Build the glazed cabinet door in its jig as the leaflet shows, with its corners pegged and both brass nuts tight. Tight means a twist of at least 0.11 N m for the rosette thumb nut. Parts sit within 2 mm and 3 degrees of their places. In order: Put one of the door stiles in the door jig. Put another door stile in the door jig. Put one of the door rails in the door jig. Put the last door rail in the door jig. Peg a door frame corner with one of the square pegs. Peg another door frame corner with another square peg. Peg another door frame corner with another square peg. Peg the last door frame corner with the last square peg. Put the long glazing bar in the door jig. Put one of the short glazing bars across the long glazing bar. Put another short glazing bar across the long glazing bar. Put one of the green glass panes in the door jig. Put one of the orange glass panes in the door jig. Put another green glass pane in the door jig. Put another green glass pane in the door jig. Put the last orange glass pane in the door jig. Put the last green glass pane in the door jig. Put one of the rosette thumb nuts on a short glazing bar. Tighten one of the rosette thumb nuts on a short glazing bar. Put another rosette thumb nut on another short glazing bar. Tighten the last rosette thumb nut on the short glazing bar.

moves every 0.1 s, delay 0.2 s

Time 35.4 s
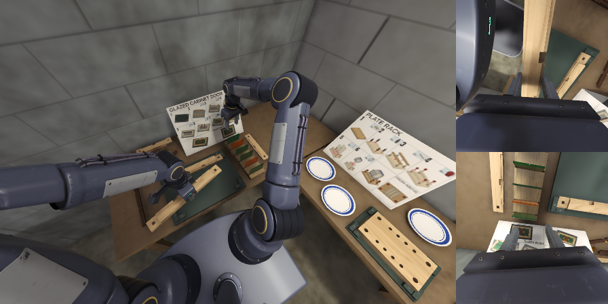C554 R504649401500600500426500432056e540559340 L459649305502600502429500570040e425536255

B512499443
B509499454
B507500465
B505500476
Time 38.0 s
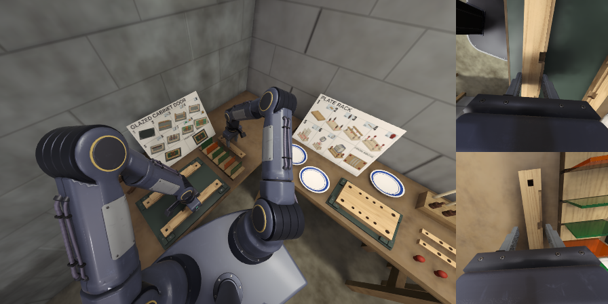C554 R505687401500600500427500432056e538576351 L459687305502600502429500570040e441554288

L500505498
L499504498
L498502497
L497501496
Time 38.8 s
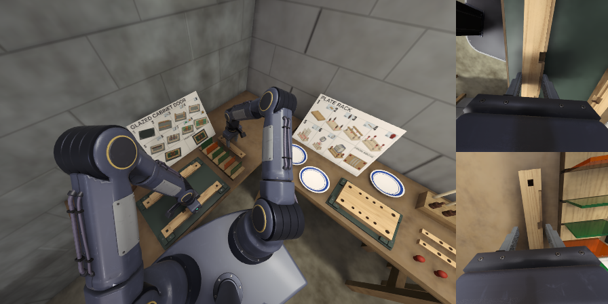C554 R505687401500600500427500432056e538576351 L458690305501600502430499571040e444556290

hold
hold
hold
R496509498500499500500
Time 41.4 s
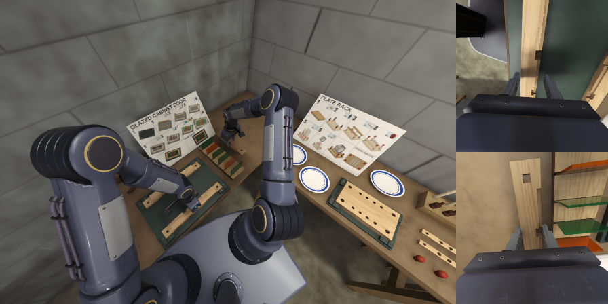C554 R502677397499600501428500431040e539569347 L455684306500600500429500571057e436552286

R482479444 L444495528501499501500
R480492439 L443497528502499502500
R477502438 L441499529502499502500
R471508440 L440499530502499502500
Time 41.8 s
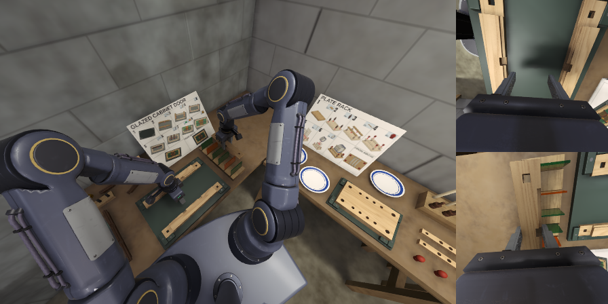C554 R494668372499600501428501430040e538555336 L430681319499600502428498570068e417554282

R466517450500499501500 L442501529502499502500
R461525457 L442501529502498503500
R460531468 L442502530502498503500
R463531478e455521510 L442502530503499502500
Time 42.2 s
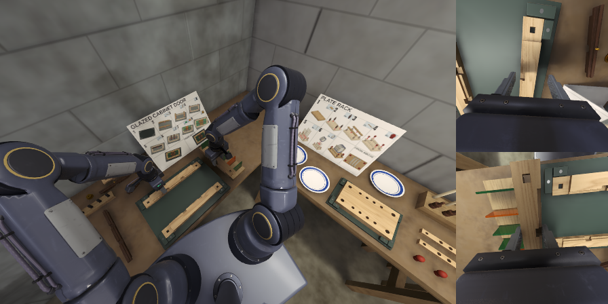C554 R479676352499600501429500429040e526553334 L406682332496600504427494568068e404561281

R473526487e467519509 L442502529503499502500
R484518492e478514505 L443502529502499503500
R494509496e489508502 L443502530502499503500
R499502498e497503501 L444502529502499502500
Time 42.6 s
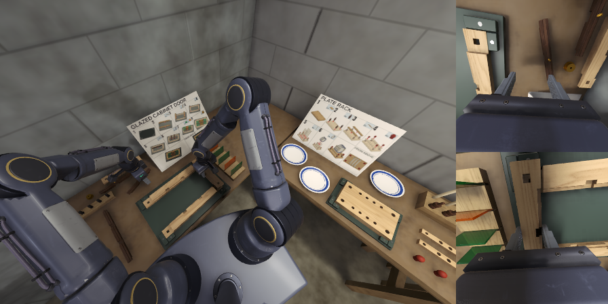C554 R470686347499600501429500430040e511560337 L384683343493600506426491567068e395571282

Re500501501 L446503528502499501500
L449504526
L462504520
L473504514
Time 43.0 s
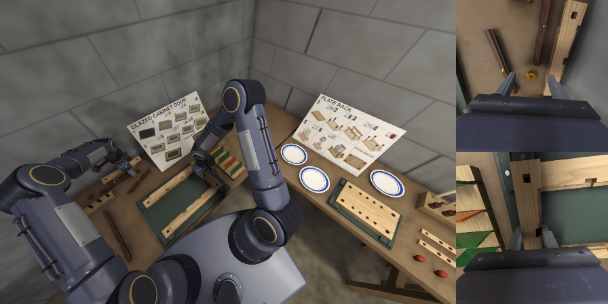C554 R469687347499600501429500429040e510561337 L361685355492599508426489566068e388588285

L487502507
hold
L501499500501500501500
hold
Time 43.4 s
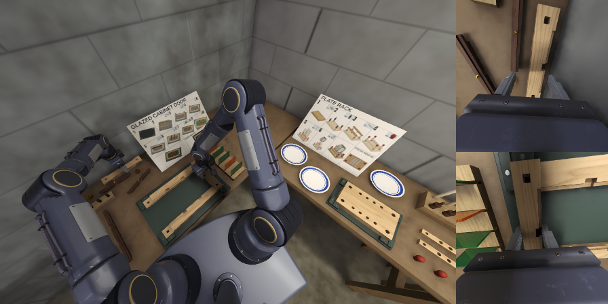C554 R469687347499600501429500429040e510561337 L353686359492599508426489566068e388596288

hold
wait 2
R501499500 L502498500
R502500500
L502499500
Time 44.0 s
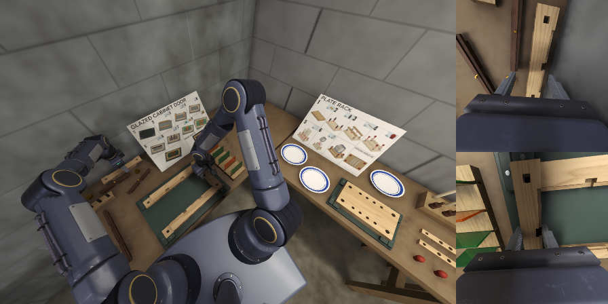C554 R470687347499600501429500429040e510561337 L353686359491599509426488566068e388596288

hold
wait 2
R500500499
R500502500
R500504500501500500500
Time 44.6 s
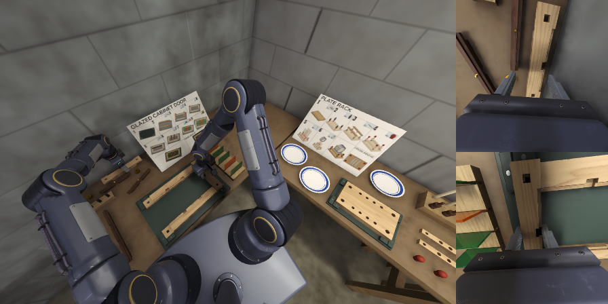C554 R470687347499600501429500429040e510561337 L354686359491599509426488566068e388596288

R500505500
R501503498
R502501498
R502501498
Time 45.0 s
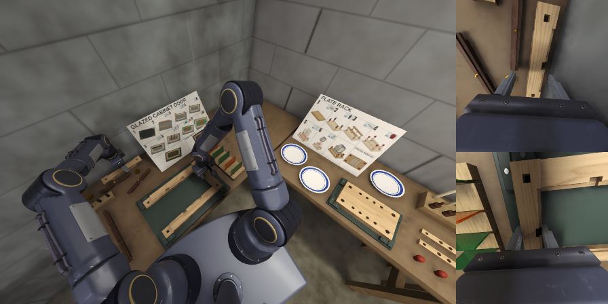C554 R470689347499600502429500429040e508562337 L354686359491599509426488566068e388596288

R501503498500500499500
R501504498499500499500
R501505499499500499500
R500505499
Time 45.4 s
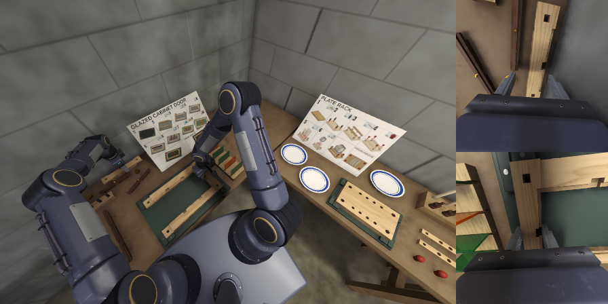C554 R470691347500600501429501429040e507563337 L354686359491599509426488566068e388596288

hold
hold
L501499499500500500496
L502500501
L502501503500501500500
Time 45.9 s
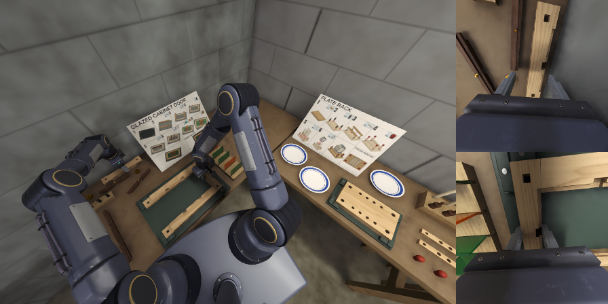C554 R470691347500600501429501429040e507564338 L354686359491599509426488566068e388596288

L502502504500502500500
L502502504500502501500
L502502504500502501500
L503502504500502500500
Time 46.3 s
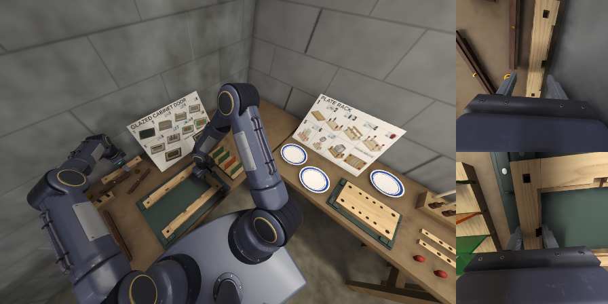C554 R470691347500600501429501429040e507564338 L354687361491599509428488568064e389598289

L502502503
L501503501
L501505499
L501505499
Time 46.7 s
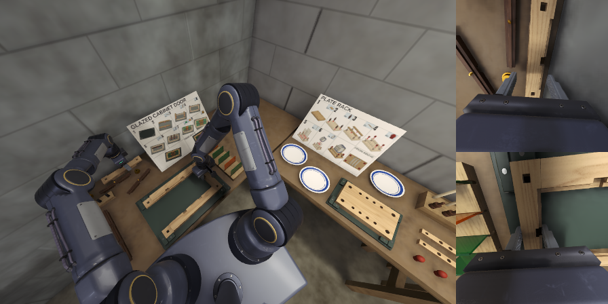C554 R470691347500600501429501429040e507564338 L355689362492599509429488569064e390600291

L501505499
L500505499
L500505499
L501505499
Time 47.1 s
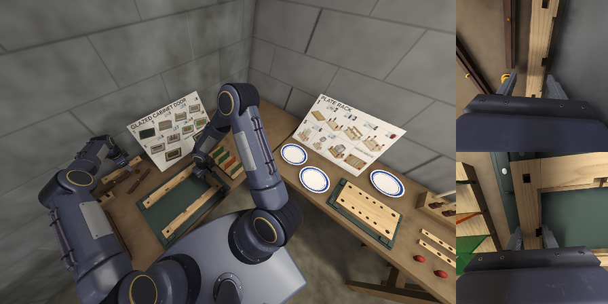C554 R470691347500600501429501429040e507564338 L355691362491599509428488569064e390602291

L501505499
L501505499
L501505499
L500503499
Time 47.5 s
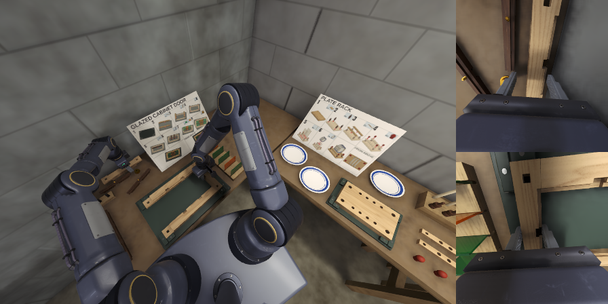C554 R470691347500600501429501429040e507564338 L355694362492599508428488569064e390604292

hold
L501499499
hold
L501499499500500500480
L501499499
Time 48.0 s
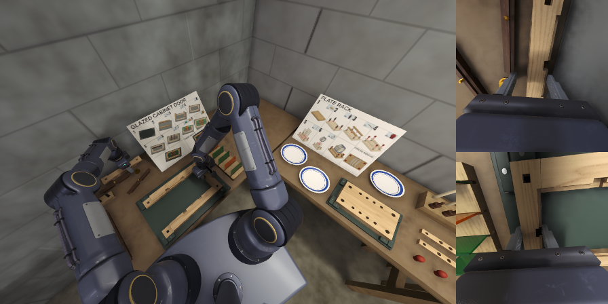C554 R470691347500600501429501429040e507564338 L355695362491599509428488569064e390605292

L502500499499500499500
L504500497498501498500
L505501495496501496500
L505501494495501495500
L504502495494502495500
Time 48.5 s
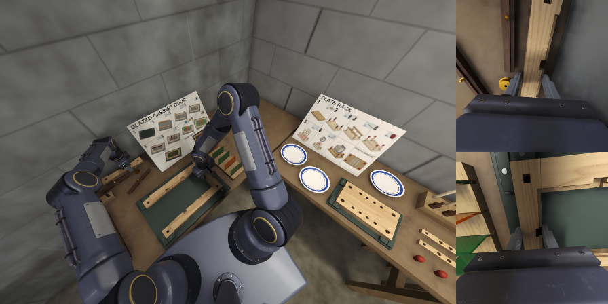C554 R470691347500600501429501429040e507564338 L356695362493600507429491570044e390607292

L504501496496502496500
hold
hold
R500501500500500500510 L501499498500500501487
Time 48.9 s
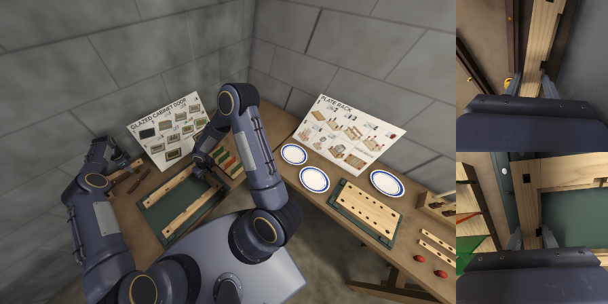C554 R470691347500600501429501429040e507564338 L357696361500600500430500571044e392613294

hold
L500499499500500500500
hold
hold
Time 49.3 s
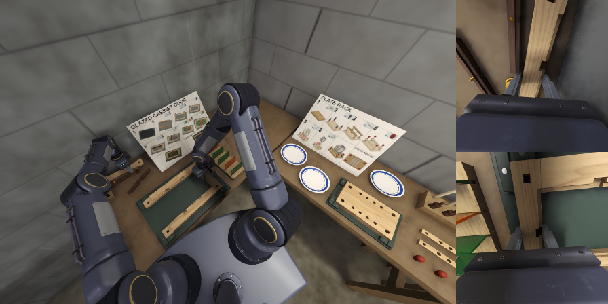C554 R469692347500600501429500429049e507564338 L357696361500600500430500571040e392613294

R501499499
hold
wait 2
R501495499 L502496498
R501490499 L502490498
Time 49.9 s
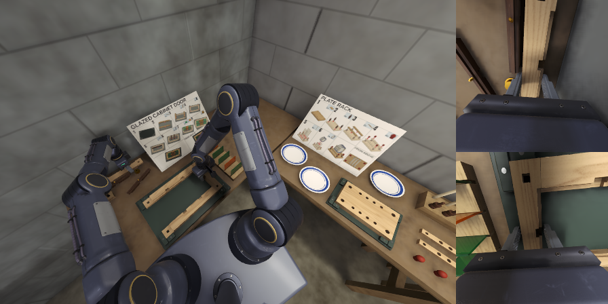C554 R470692347500600501429501429050e506564338 L357696360500600500430500571040e392613294

R501487499 L501478498500501500500
R501485499500500500540 L503467497500502500500
R502476500500500502540 L507456493500506500500
R505467499500500507540 L511452488500510500500
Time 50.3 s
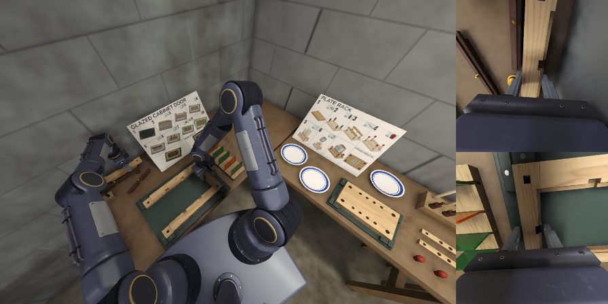C554 R470686347500600501429501429050e509561337 L358686360500600500432500573040e391606293

R513466498499499516540 L515465483500512500500
R519469498499497525540 L518482480499513500500
R522476500500497527528e575492495 L520493479499513500500
R522484501504497523500e561498494 L521497479500514500500
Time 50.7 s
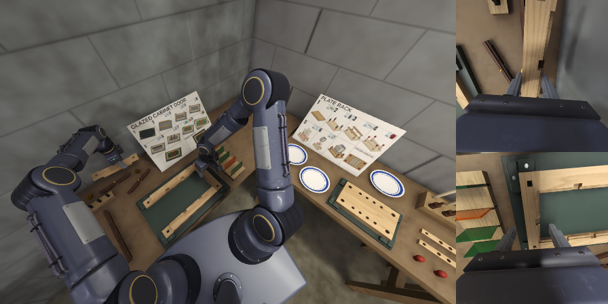C554 R474674347479598500432485428084e531553334 L363674354500600500444500583040e389587286

R520492500506498518500e550505496 L520501478500515499500
R520496499506498515500 L519503477500515499500
R522497501508498515500 L520504476500516500500
R532499504517501515500 L529504467500523500500
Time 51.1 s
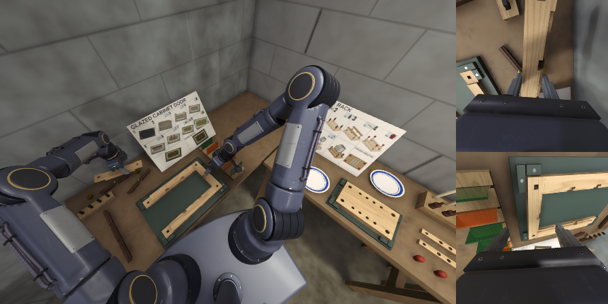C554 R484669347450586506442472423098e555554332 L372675344500600500465500594040e387577278

R544502506526506515500e553518486 L540506456500530499500e496478475
R552503505531512512500e550525489 L544507450500534499500e497479474
R556504507531518508500e547537496 L544507451499535499500e500482479
R550506506523515504500e540536496 L545508451499535499500e503483482
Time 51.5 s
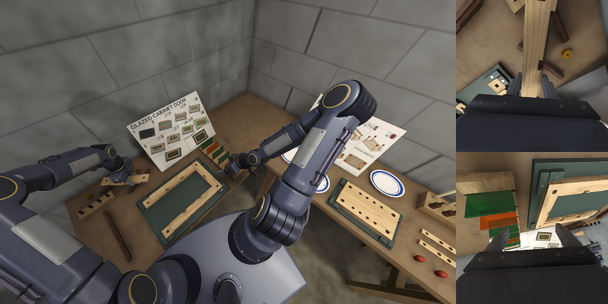C554 R502669350438567541438489422098e577562327 L388678327501600500509500600040e386568269

R538509503512509501500e530526491 L545509449500535499500e504485485
R521507500504503500500e516512492 L544508449500533500500e506486489
L545508449500530500500
L542508453500522499500
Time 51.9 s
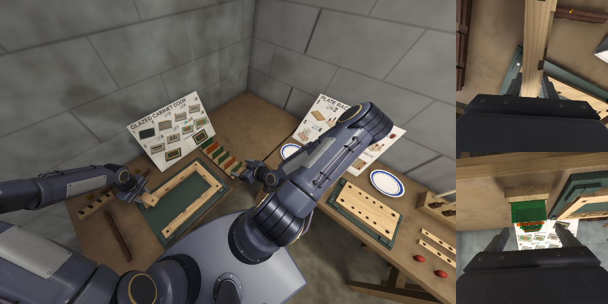C554 R515672351442557558430500429098e590573324 L407681306500600500556500583040e388561262

L538508457500514499500
L530508466500507499500
L519508478499502500500
L509507488
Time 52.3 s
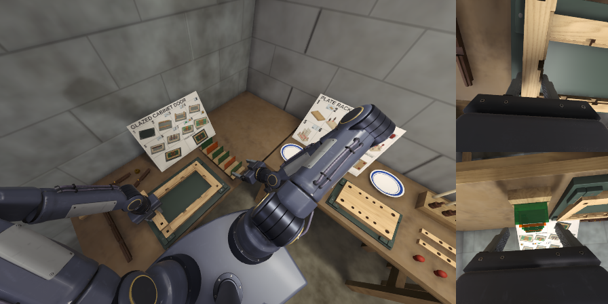C554 R515673351442557558430500429098e590573324 L420685291501600500570499571040e393557265

L503503495500500500500
hold
hold
hold
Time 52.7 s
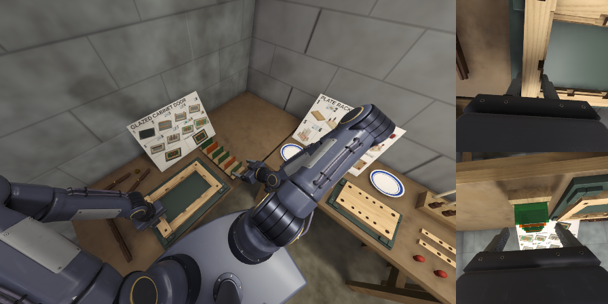C554 R515673351442557558430500429098e590573324 L423687288502600499570499571040e395557268

hold
L499499500
L498500500
L498500499
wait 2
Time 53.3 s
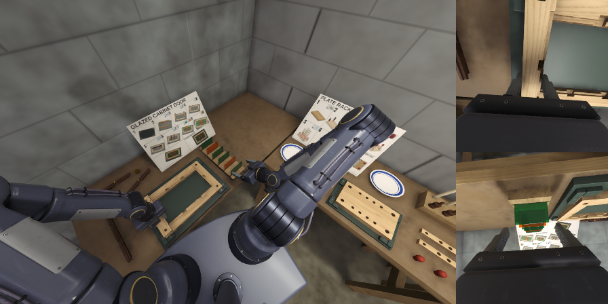C554 R515673351442557558430500429098e590573324 L422687288502600499570499571040e394558268

hold
L500501499
L500503499
L500504499
L500504499
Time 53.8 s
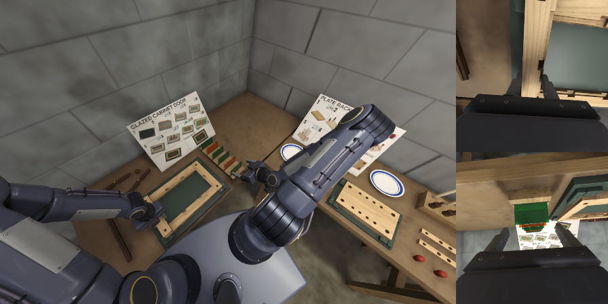C554 R515673351442557558430500429098e590573324 L422687288502600499570499571040e394558268

L500503499
L499501500
L499501500
L500503500501500501500
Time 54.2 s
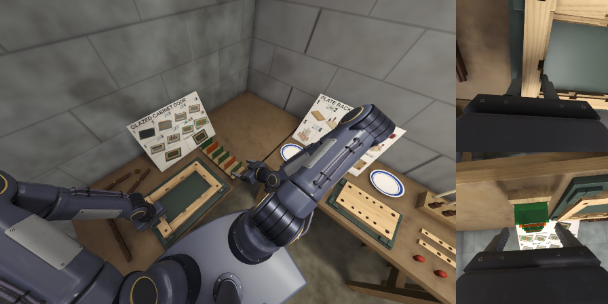C554 R515673351442557558430500429098e590573324 L422689288501600499570500571040e394559270

L500505500
L501506500501500501500
L501505499
hold
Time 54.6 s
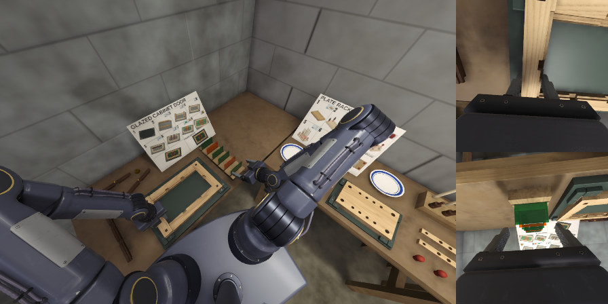C554 R515673351442557558430500429098e590573324 L422691288500600500570500571040e395560272

L500501499
hold
hold
L500499499
hold
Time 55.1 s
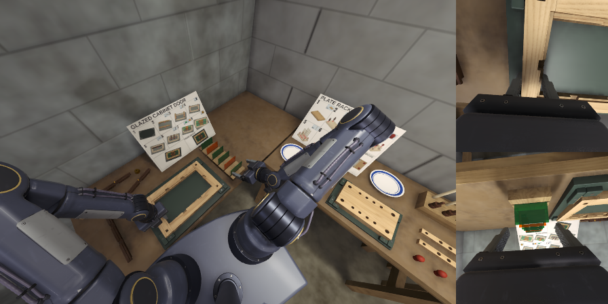C554 R515673351442557558430500429098e590573324 L422691288500600501570500571040e395561273

hold
hold
L500500499500500500510
hold
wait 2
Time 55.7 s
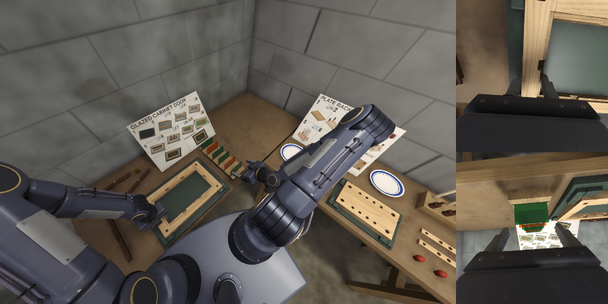C554 R515673351442557558430500429098e590573324 L422691288500600500570500571045e395561273

L500499499
L500496499
L500493499
L500489499
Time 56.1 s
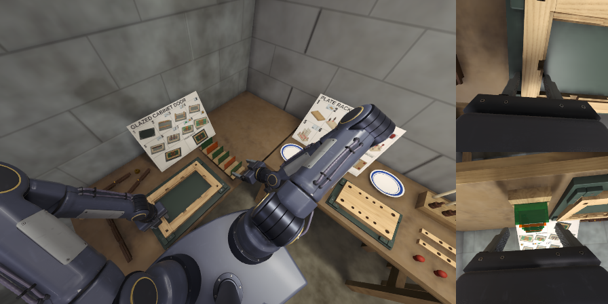C554 R515673351442557558430500429098e590573324 L422690288500600500570500571050e395560272

L499487499501500500472
L487488500501499500500
L473490502500497500500
L455492504500490500500
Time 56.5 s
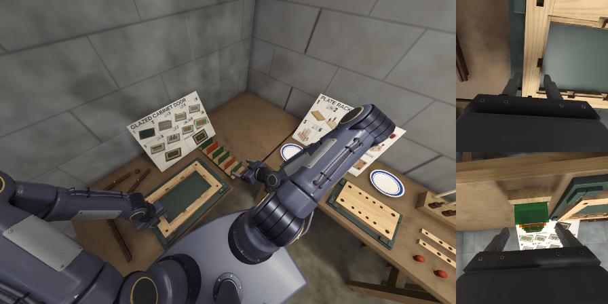C554 R515673351442557558430500429098e590573324 L418685289500600501569499572040e395556266

L440494505500481500500
L432495506500470500500
L431496506500462500500
L432497506500459500500
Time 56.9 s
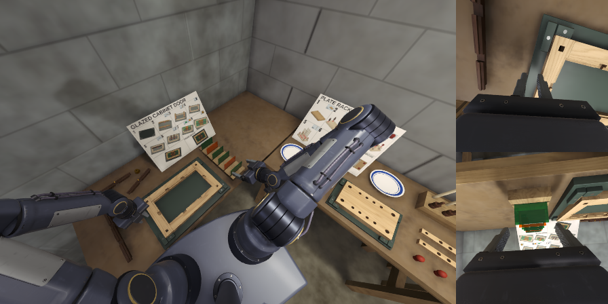C554 R515673351442557558430500429098e590573324 L394683292500600501542499591022e387557253

L436498505500460500500
L435498506500459500500
L436498506500460500500
L436499506500460500500
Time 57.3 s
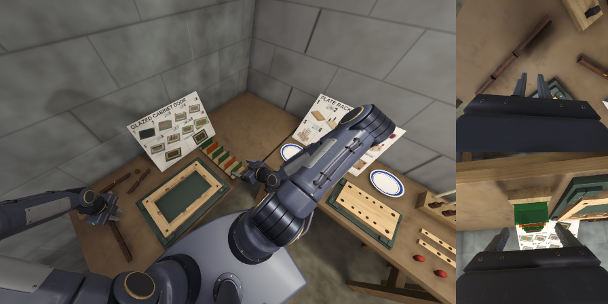C554 R515673351442557558430500429098e590573324 L366682294501600501482500598022e381561248

L435499506500461500500
L434500505500467501500
L434500506500474501500
L447502504500485501500
